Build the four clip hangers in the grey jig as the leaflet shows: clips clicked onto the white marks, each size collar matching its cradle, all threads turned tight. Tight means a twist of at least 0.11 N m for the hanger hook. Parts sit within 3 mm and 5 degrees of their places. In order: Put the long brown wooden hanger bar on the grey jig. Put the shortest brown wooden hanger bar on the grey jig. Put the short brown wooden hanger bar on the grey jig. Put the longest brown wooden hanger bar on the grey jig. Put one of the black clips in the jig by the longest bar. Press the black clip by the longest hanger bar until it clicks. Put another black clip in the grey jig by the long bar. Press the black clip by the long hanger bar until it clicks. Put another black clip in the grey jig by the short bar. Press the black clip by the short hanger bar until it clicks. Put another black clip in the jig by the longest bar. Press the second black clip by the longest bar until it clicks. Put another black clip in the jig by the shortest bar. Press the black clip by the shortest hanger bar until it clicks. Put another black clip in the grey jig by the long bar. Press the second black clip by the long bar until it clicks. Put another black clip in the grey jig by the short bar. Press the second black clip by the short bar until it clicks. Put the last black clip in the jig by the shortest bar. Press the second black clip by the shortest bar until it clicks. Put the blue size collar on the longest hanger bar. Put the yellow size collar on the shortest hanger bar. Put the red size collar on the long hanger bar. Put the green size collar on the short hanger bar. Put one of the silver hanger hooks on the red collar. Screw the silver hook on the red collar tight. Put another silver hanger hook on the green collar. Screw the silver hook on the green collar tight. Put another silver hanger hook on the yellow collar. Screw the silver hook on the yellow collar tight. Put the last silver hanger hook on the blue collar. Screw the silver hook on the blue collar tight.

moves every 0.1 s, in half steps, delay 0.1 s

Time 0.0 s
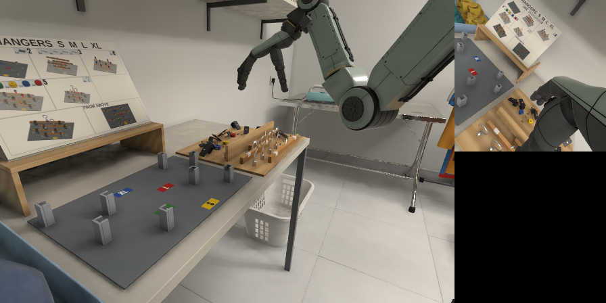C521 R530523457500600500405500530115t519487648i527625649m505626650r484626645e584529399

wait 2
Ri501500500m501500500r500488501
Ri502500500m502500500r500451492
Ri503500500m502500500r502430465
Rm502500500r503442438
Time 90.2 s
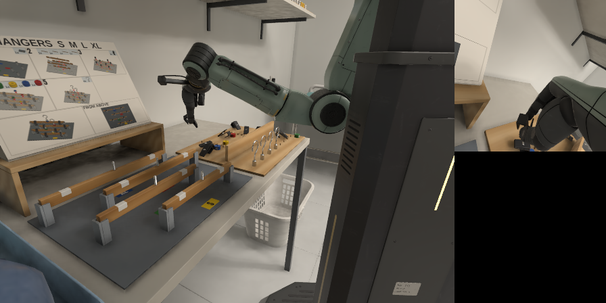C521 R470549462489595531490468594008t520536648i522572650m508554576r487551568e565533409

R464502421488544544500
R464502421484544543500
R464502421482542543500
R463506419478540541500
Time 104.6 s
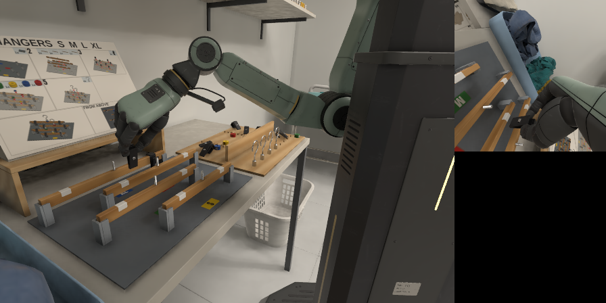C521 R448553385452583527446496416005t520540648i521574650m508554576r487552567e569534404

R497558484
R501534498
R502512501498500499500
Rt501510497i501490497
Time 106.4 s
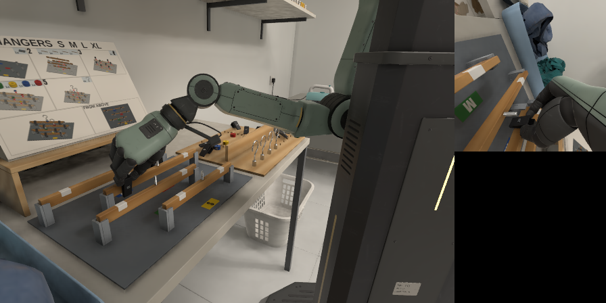C521 R445568382447580527448494415006t520540649i521575650m508553578r487551570e572534404

R502500501t500499500i500501500
hold
Rt500499500i500501500
Rt500499500i500501500
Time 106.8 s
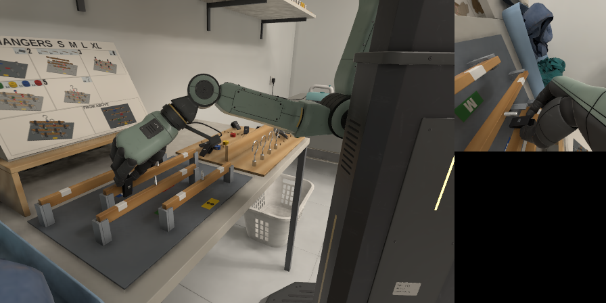C521 R446568383447581527448494415008t520538649i521576650m508554578r487551570e573534404

Rt500497500i499503500
Rt500495500i499504500
Ri500502500
Rt500498500
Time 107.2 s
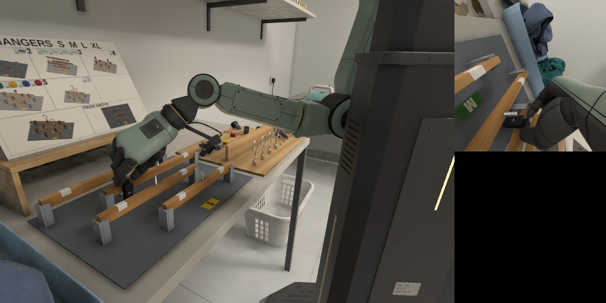C521 R446568383447581527448494415013t519535649i520580650m508554578r487551570e573534404

R500490500t500499500m500500501r500500501
R500468500t500496500i499503500m500499506r500499505
R498454499501498496500r500499506
R495464496500492485500m500501505r500499506
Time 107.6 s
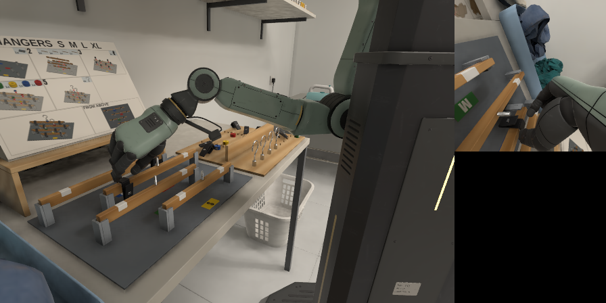C521 R446565383447580527448494415015t519533649i521581650m508553580r487550572e572534404

R492480493499486477500m500501504r500499505
R490494493498482472500
R489502494497482470500m500500503
R489504494495480469500
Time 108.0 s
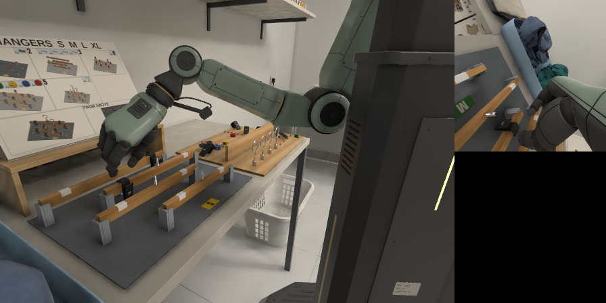C521 R444560381459589521458502409019t519530649i520583651m508553587r487549579e561531404

R490502493495478471500m500500502
R490502493493478470500m500499502
R490504493493478470500
R490504493492478472500
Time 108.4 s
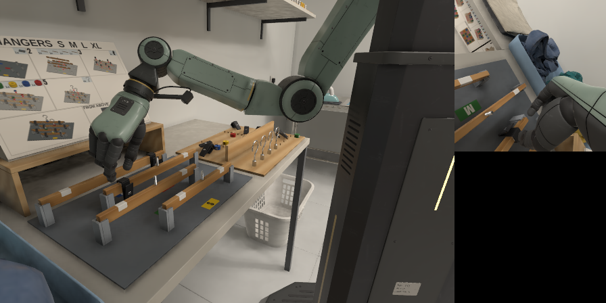C521 R443561379477597511475505403019t519530649i520583651m508552589r487549579e544525405

R490504493492478472500
R489506494490478474500
R491512495490482478500
R497522497494490487500
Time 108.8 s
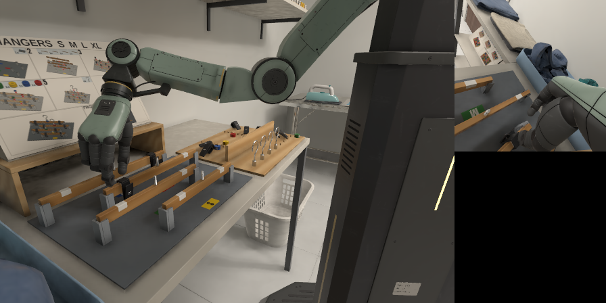C521 R441563377496600502492502400019t519530649i520583651m508552590r487549579e528515406

R501528498497496495500
R500526500
R502526501
R503526499
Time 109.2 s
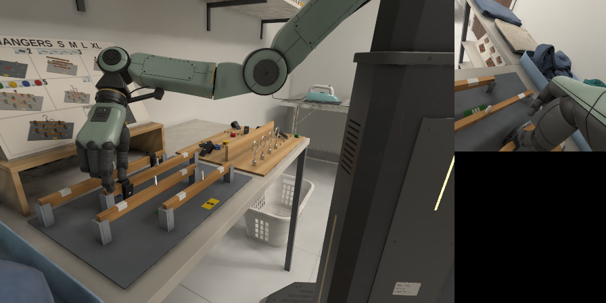C521 R441566377500600501496501400018t520530648i520583651m508552590r487549579e523510406

hold
R503526499
Rt498499500
R504516499t498501500i500498499
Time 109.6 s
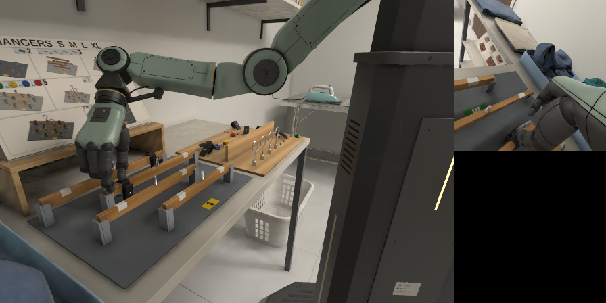C521 R441566377500600502495502400018t521530648i520583651m508552590r487549579e523510406

R503490499t499502500i500494499m500500499
R505458510t500506499i501491498m500500497r500500498
R516430535495504503500t501510498i502488497m500499496r500500496
R530430556496514505500t500499501i500503501m500500501r500500501
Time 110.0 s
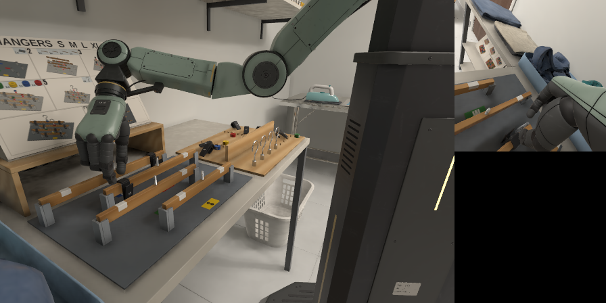C521 R442560378500600501495501400011t520534648i521576649m508552588r487549578e524511407

R535458568494530506500i499507502
R534486570491542508500
R536498572488552511500
R540500578486560512500
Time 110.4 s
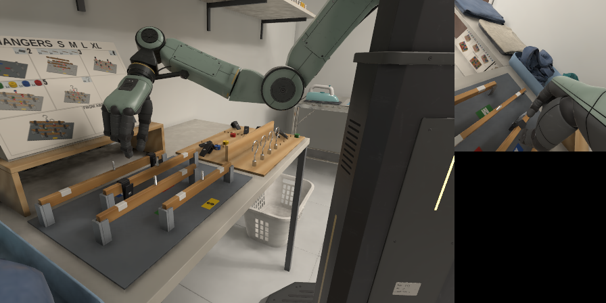C521 R449553393493600496471494405015t519532649i521580650m508552589r487549580e536520413

R545500582484564512500
R545500584482564511500
R543502583480564510500
R541504582478564510500
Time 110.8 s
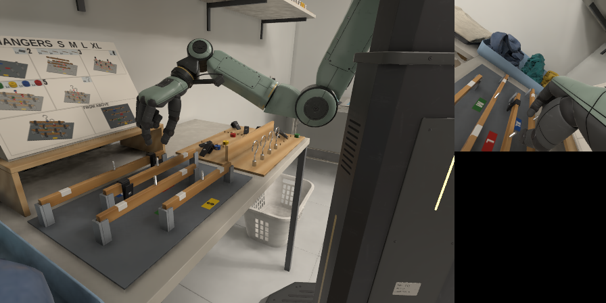C521 R458552410481597489432479430015t519532649i520580650m508552589r487549580e560531416

R541502582477564507500
R543502581475562507500
R543502583473562506500
R541502582471562505500
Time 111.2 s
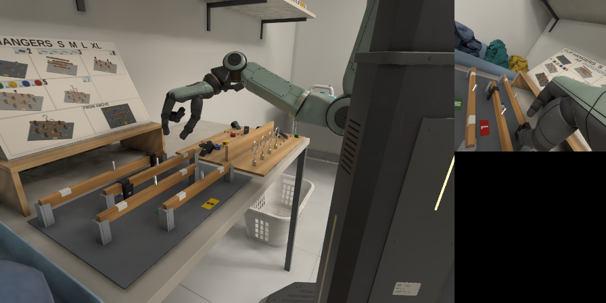C521 R467553428469593482410465474015t519532649i520580650m508552589r487549580e580535411

R541502582469560505500
R541502582468558502500
R543502583466558502500
R543502583464558501500
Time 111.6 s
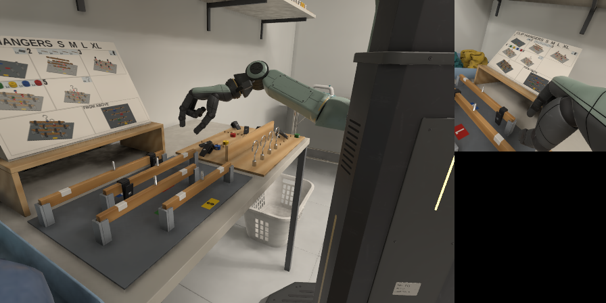C521 R475553445457587476411462524015t519532649i520580650m508552589r487549580e592536405

R541502582462556500500
R541502582461554498500
R541502582459552497500
R541502582457552497500
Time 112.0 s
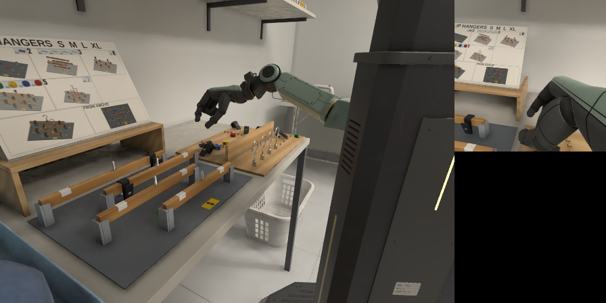C521 R484553463446578470430477567015t519532649i520580650m508552589r487549580e595536401

R542522585461544496500
R542548585472532495500
R531562567484520497500
R517562539
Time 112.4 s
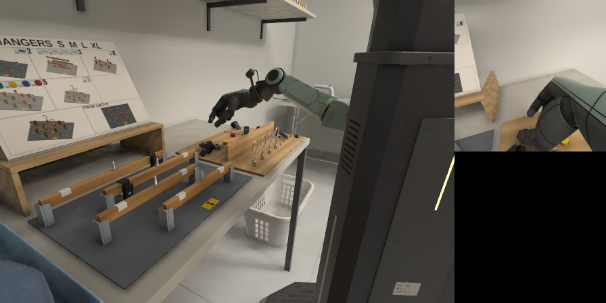C521 R492559481438571467451498587015t519532649i520580650m508552589r487549580e593536403

R507542517
R503516503
R502504501
hold
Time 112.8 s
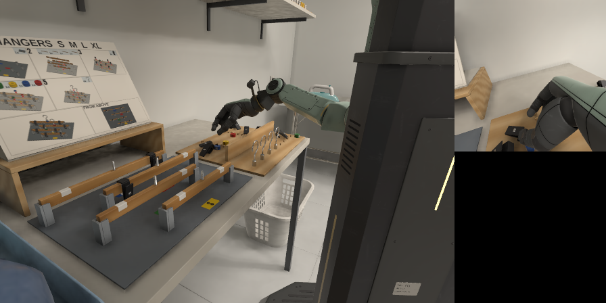C521 R494567484438571467453499588016t519532649i520580650m508552589r487549580e592536404

hold
R500498500
R498504499
R489524494497500501500
R482540492
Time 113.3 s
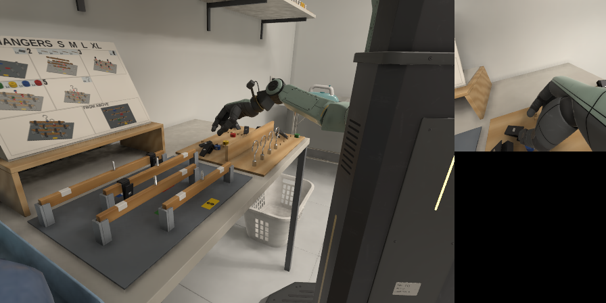C521 R493568484438571468453499588016t519532649i520580650m508552589r487549580e592536404

R479544493
R481540494500498500500
R485532493
R490524493
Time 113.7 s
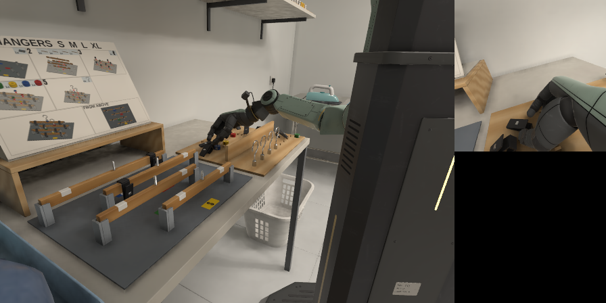C521 R489577482438570466452500588016t519532649i520580650m508552589r487549580e591536406

R495512496
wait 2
Rt500502500i500499500
Rt500506500i500495500
Rt500506500
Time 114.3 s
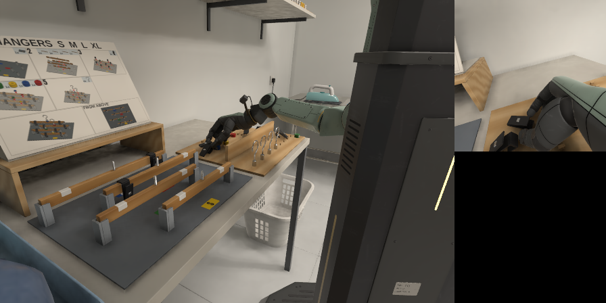C521 R488579482438571466452500588015t519532649i520580650m508552589r487549580e591536406

Rt500506500i501494500
Rt500505500i501494500
Rt500502499i500498499
Rt500506498i500494498m500500499r500500499
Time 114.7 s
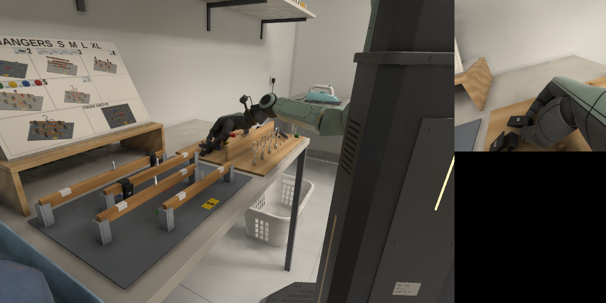C521 R488579481438571466452500588007t519538649i521575651m508552589r487549580e591536406

Rt501510497i501491497m500499496r500500496
Rt501512497i502489497
R500490500m500500496r500500496
R500474500501502503500t501512496i502488496m500500496r500500497
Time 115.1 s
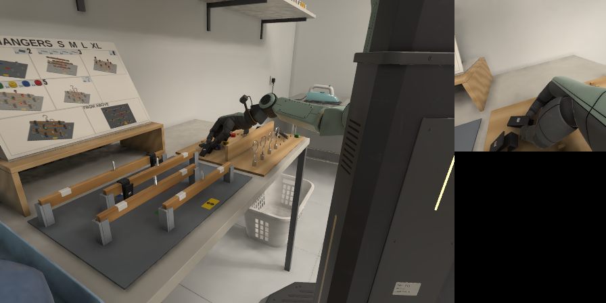C521 R488579481438571466452500588004t520539649i521574650m508551586r487549576e591536406

R500456500m500500496r500500497
R501444498m500500496r500500497
R500456500t502513497m500500496r500501497
R500482500m500500496r500501497
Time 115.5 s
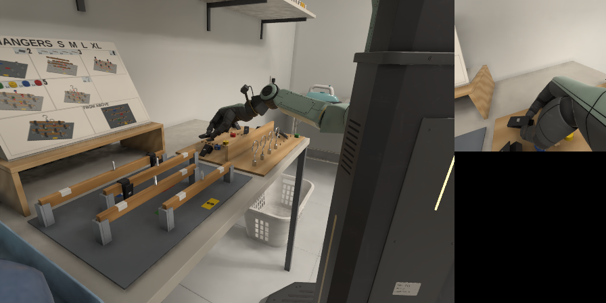C521 R488569481437570467453499588004t519539648i521573650m508552581r487549572e591536405

Rr500501497
Rm500501498
Rt501509497i501491498m500501498r500501498
R496478492500498500500t501505498i501495499m500502499r499502499
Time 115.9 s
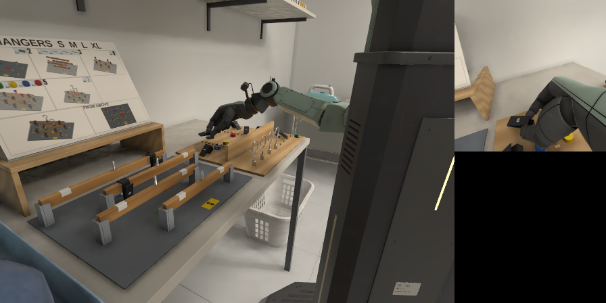C521 R488568481437570467453499588005t520539649i521573650m508553577r487550569e591536405

R494450479m500501501r500501500
R482430458509492497500t501506498i501493498r500500501
R468422437521484494500t501508498i501492497
R455434425530472493500t501509498i501491497m500500499
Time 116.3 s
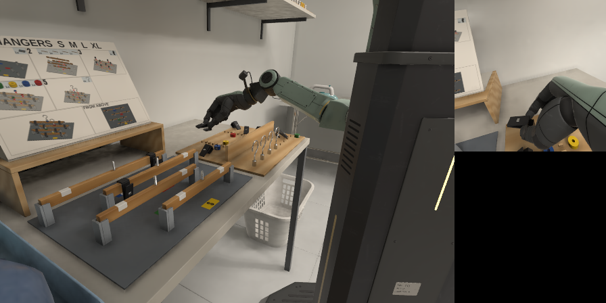C521 R485557475439573468449495586006t520539648i521574650m508554577r487551568e592536404

R445460417535460488500t501511497i501490497r500501499
R439480415540454487500t501512497i501489497
R441490414540452487500t502513497i502488497
R448498408541450490500
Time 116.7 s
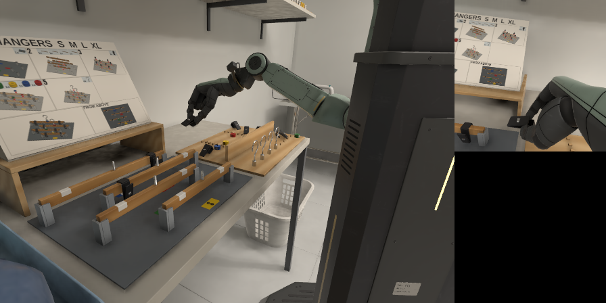C521 R474549457455586475426480564005t520539648i521574650m509554576r487552568e590536406

R450498400542448494500
R457500392541448496500
R461500385542450501500
R465500380544450501500
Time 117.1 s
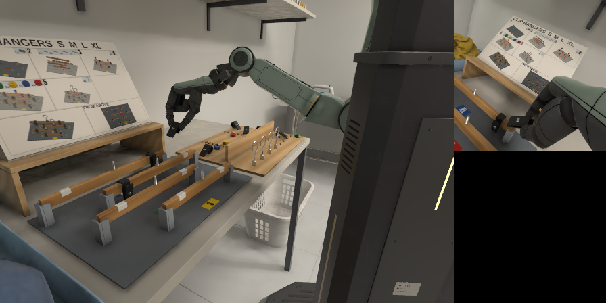C521 R464549435467594491408470523005t520540649i522574650m509554576r487552568e586536408

R469502379544450501500
R471502380544450501500
R476502379544450501500
R484502379543450503500
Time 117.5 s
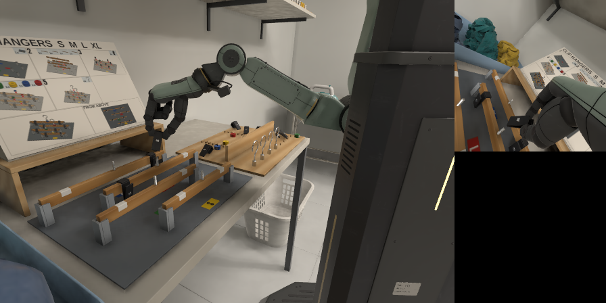C521 R457549409466593511408470477005t520540649i522574650m509554576r487552568e583536407

R494502381542450507500
R504504382541450511500
R511506386540452513500
R515508387540454513500
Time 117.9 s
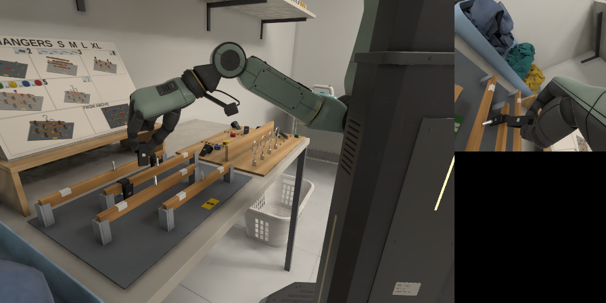C521 R455549384454585527425479437005t520540649i522574650m509554576r487552568e581535404

R514512389542456513500
R504532401530468510500
R494560420513484504500
R492568451504494501500
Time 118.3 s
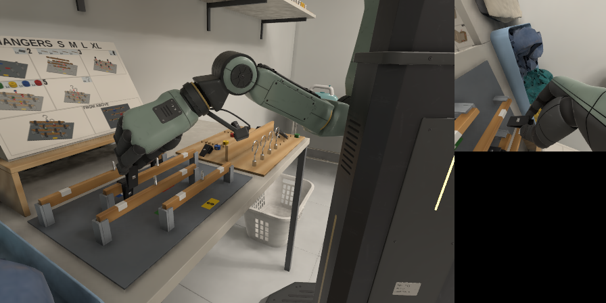C521 R456553361440572534446494416005t520540649i522574650m509554576r487552568e581535402

R498562480
R501542496
hold
R499504502t502511497i501488496
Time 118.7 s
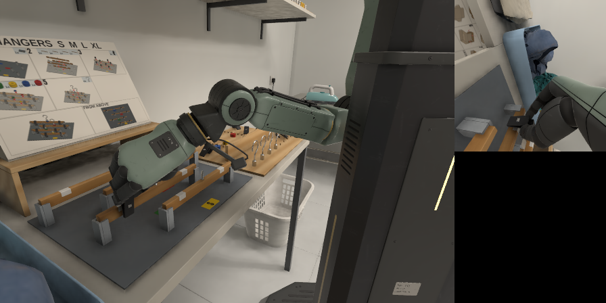C521 R456564357439572534447495416005t520540649i522574650m509554576r487552568e581535401

Rt502507498i500492498m500501499
Rt501505499i500494499m499500500
Rm500500501r500499501
Ri501494498m500499502
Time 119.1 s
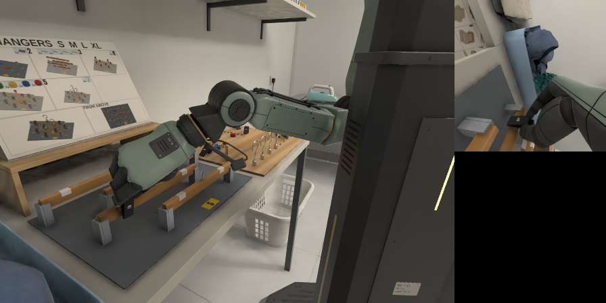C521 R456565357439572534447495415006t521539649i521574651m508554576r487552568e581535401

R497500501499498502500r500499502
R495502503501496504500
R494504505
R494504505501498504500
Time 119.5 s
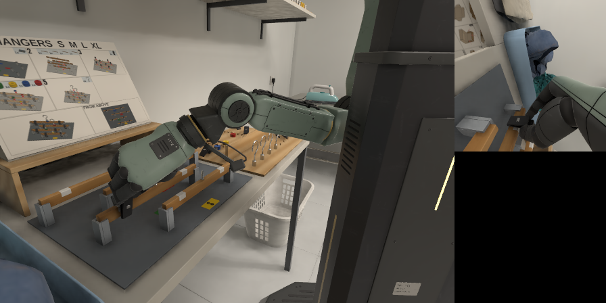C521 R455565357437571533448494415006t520539649i521574650m508553578r487551570e581535401

R494504505501496504500
R494506505499496504500
R495506503499498504500
R497510503501498503500
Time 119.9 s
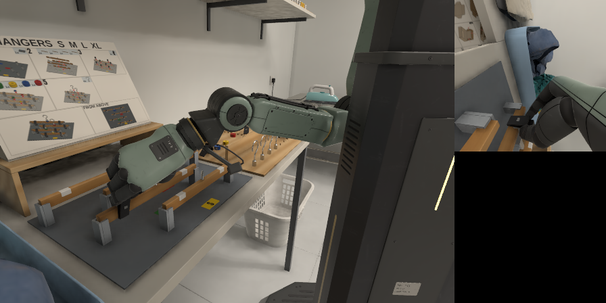C521 R453566358434569531451492413006t520539649i521574650m508553578r487551570e582535402

R499512502
R500512500
hold
Rt501507498m500500501
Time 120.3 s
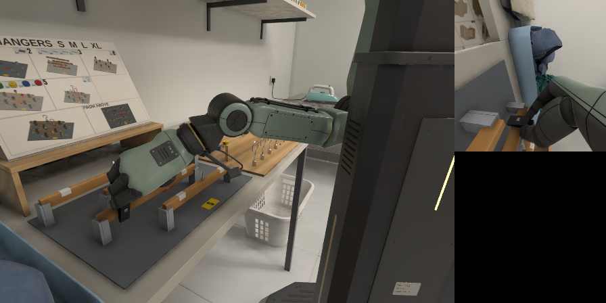C521 R453568359434568531451492413006t520539649i521574650m508553578r487551570e582535402

Rt501506498
Rt501507498i501493498
R500502500t500505499i500495499
Rt500501500i500499500
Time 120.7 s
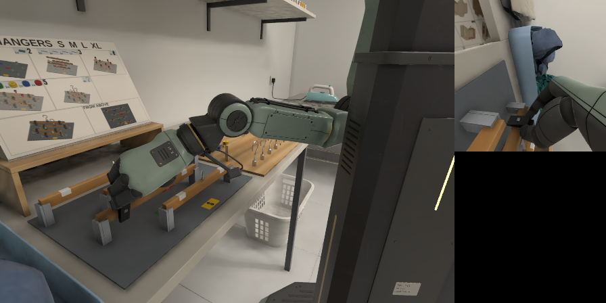C521 R453568359434568531451492413006t520539649i521574650m508553578r487551570e582535402

R499504502t500499500i500501500
hold
R497504501500502500500t500498500i500500499
R497502501i500501500
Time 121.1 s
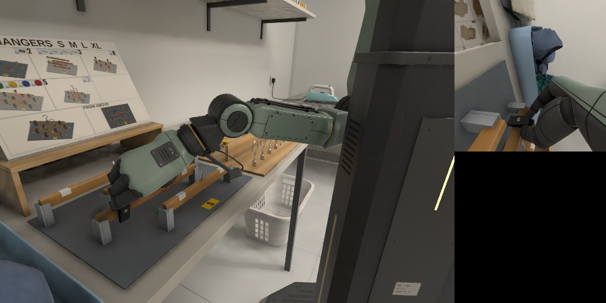C521 R453568359434568531451492413007t520539648i521576650m508553579r487551570e582535402

Rt501494501i500503500
Rt501493501i499504500
Rt501492501
Rt501492501i500501500
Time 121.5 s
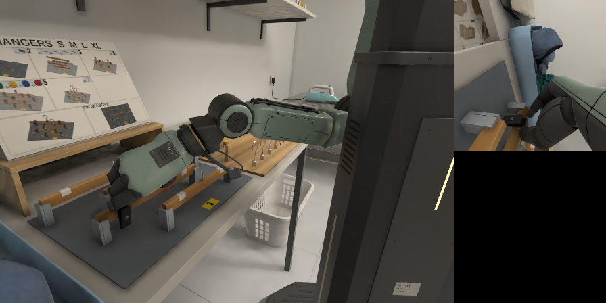C521 R453568358434568532450492414011t520536649i520579650m508553579r487551570e582535402

Ri500499500
R499498502t500492500i500501500m500500501r500499502
R499478502i500501500m500498504r500498505
R497458501500498500500t499494500m500498505r500499506
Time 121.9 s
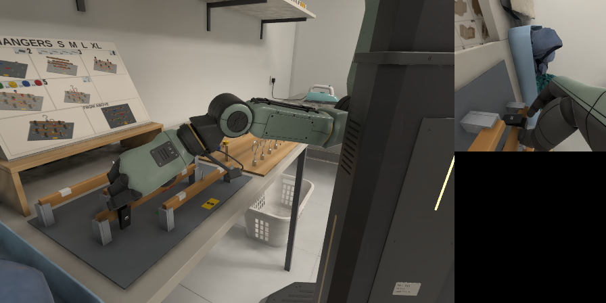C521 R453567359434568532450492414018t521529649i520580650m508553579r487550571e582535402

R496456501501494490500t499502500m500498505r500499506
R496470501502490480500t499504500m500499504r500500505
R492484499504484474500t499505500m500500503
R490494499503482472500m500500503
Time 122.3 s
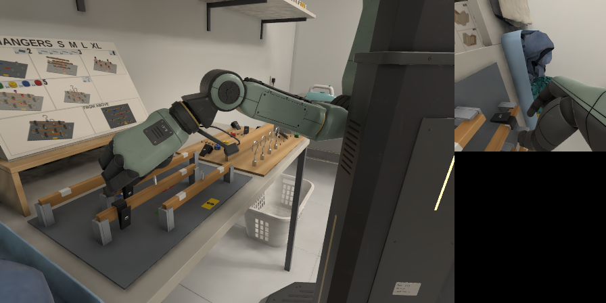C521 R453560359439574529455498411017t520530649i520581650m508550585r487549579e578535401

R491496501501482469500m500501502
R491498501501480469500m499501502
R491498501501478471500
R491498501501478471500m500501502
